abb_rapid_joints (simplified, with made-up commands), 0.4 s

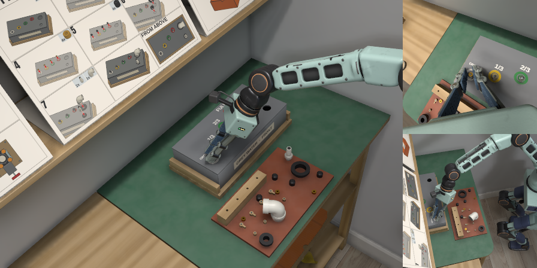R joints -5 35 25 84 9 38 -46, 612 337 920, 25 47 -85, 89 -46 0, 17. Torso joints 229. Base. Camera -160 704 1871, 64 -28 -71, -49 -87 -10
MoveAbsJ [-4.7,35.4,25.4,83.9,9.0,38.4,-46.1], v10, fine, tool0;
g_MoveTo 17.1;
Set_torso [229.0];
Set_base [0.0,0.0,0.0];

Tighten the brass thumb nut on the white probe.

MoveAbsJ [-5.2,35.0,24.9,84.3,8.9,37.8,-44.9], v10, fine, tool0;
g_MoveTo 0.1;
Set_base [-0.1,0.0,0.0];
